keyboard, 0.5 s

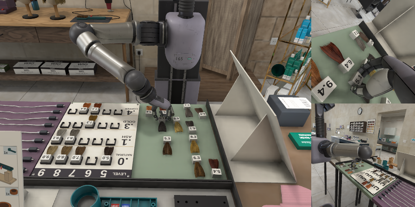R 32 552 681, 0 100 0, 100 0 2, 26, tips 12 20 105, 20 59 105, 6 58 105, -8 34 55. Base. Camera 1433, 1 58 82, 100 -1 0

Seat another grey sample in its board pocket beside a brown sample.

> w1 x18 thumb 1 6 -2 index 0 -3 0 middle 0 -3 -1 ring 0 0 -2
